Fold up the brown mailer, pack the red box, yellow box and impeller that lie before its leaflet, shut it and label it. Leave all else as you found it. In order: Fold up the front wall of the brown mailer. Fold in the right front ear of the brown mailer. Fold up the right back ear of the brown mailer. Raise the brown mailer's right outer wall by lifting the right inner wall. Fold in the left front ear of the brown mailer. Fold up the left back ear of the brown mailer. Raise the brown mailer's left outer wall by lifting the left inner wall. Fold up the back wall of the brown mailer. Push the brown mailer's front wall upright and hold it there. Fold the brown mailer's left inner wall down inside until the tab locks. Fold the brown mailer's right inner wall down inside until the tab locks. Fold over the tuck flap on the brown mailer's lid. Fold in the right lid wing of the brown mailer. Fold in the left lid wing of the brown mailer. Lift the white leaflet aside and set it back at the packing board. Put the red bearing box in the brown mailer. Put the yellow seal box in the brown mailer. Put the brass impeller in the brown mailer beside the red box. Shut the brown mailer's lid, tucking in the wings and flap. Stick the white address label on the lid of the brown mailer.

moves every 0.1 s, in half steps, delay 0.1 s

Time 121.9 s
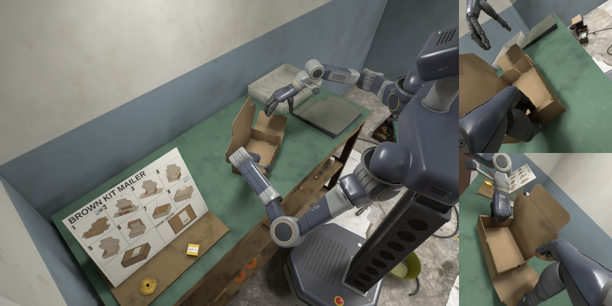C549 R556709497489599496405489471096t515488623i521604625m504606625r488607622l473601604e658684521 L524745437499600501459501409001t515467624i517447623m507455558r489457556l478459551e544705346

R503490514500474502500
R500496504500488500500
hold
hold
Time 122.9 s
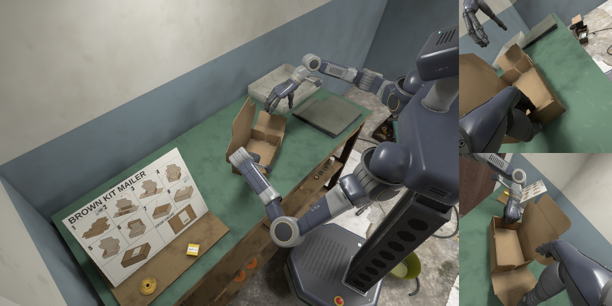C549 R556707500489599495411488457096t515488623i521604625m504606625r488607622l473601604e656684521 L524745437499600501459501409001t515467624i517447623m507455558r489457556l478459551e544705346

hold
hold
hold
Ri499502499m500495500r500499500
Ri497502499m500474496r500481501l499500500
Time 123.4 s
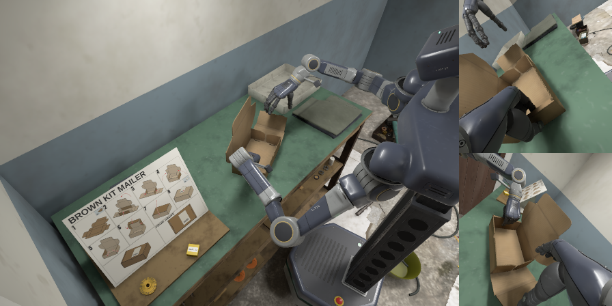C549 R556707500489599495411488457096t515488623i521604625m504605625r488607622l473601604e656684521 L524745437499600501459501409001t515467624i517447623m507455558r489457556l478459551e544705346

Ri496502499m501449478r500451489l502469504
Ri495503499m502446455r502437460l506442487
Rm502465459r502456449l507443460
Rr502482459l506471452
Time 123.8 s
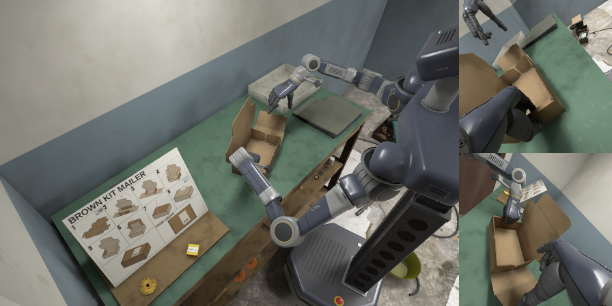C549 R556707500489599495411488457073t515488623i516605624m505546586r489542587l478544592e656684521 L524745437499600501459501409001t515467624i517447623m507455558r489457556l478459551e544705346

Rl502495469
Rm500499494r500500496l499502491
Rr500500498l500501497
Rm500500496r500500498l500500498
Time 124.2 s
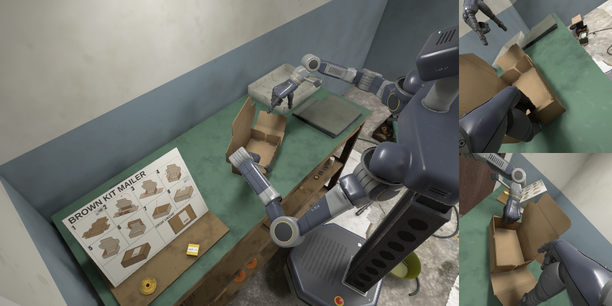C549 R556707500489599495411488457072t516488623i515606624m506543576r490540569l479540562e656684521 L524745437499600501459501409001t515467624i517447623m507455558r489457556l478459551e544705346

hold
Rr500500498
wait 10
R505512520498484502500t500504501i500490502 L504526494494500498500t501489497i501505498m500500502
R510524540498468502500t500511501i500482502 L504520494t500496499i500502499
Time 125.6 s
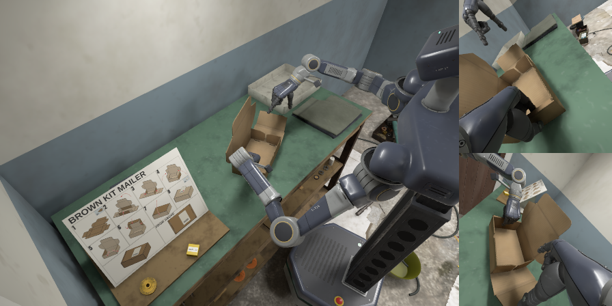C549 R556708500489599495411487455072t515488623i515605624m506543575r490540567l479539560e656685521 L524745437499600501459501409001t515467624i517447623m507455558r489457556l478459551e544705347

R512528550496464502500e488506498 L502514494494500500500t500501500i500499500m500500501
R512526548496464504500t500513500i500488500 L502506494m500500501
R514524549498462504500t499512500i500496500 L502490494500498500500t500502500i500499500
R514524547498462504500t499506500i500496500 L502468494504498498500t501503500i500498500
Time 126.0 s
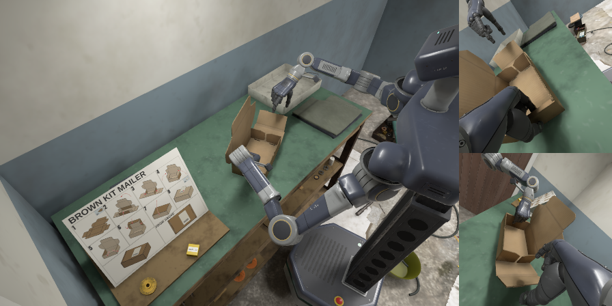C549 R559714511489599488427484434048t516502624i515586626m506543575r490540567l479539560e653687520 L524745436499600497459497409003t515468624i517445623m507455558r489457556l478459551e543704346

R514524547498462504500t500506500 L500438496506496498500t500508500i499490501m500501504r500500502l500501502e486476493
R514526549498462502500i500497500m500500499r500500499l500500499 L504422504502494498500t500516500i499480502m500502509r501503504l500501503
R514528549498462502500t500508500i500493500m500500497r500500497l500500498 L519440533500486500500t500522500i499473502m500500509r500502506l501503504
R512526544498466504500t500501500i500499500m500500499r500500499l500499500 L532472563500480500500t500518500i499478501m500501507r500501503l501501505
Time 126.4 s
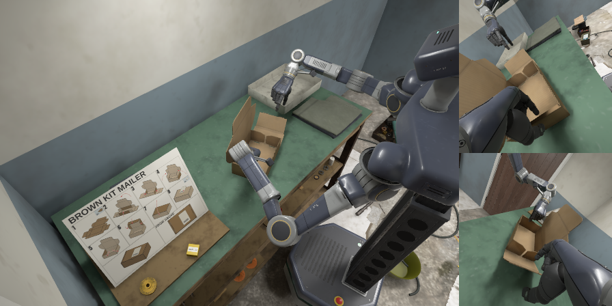C549 R562719522491598483449480416039t515509624i515583626m506544574r490540566l479539559e642683520 L524732437500600500463500407020t515479624i516431625m507457564r490459559l478460553e540699347

R509516528500480502500i500501500m500500501l500500501 L533506569500478500500m500500506r500500502
Rt500498500r500500501 L530532559500480500500i500495500m500500506r500500502l501500503e501512534
Ri500502500 L523560537502484500500i500498500e513524519
L511578516502488500500r500500502l500500502e524534505
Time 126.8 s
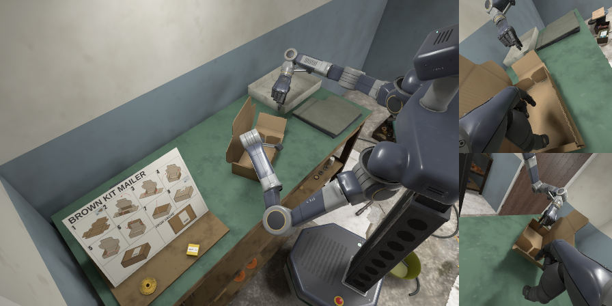C549 R563722527492598481461479411038t515510624i515583626m506543574r490540566l478539560e637680519 L530735451501600499478499402043t515494624i515414626m507457573r490459563l479461558e540702354

R502500496500500500500 L506580504500490500500r500500502
L504568502500492500500r500500502l500500501
L502554502r500500502
L502538500
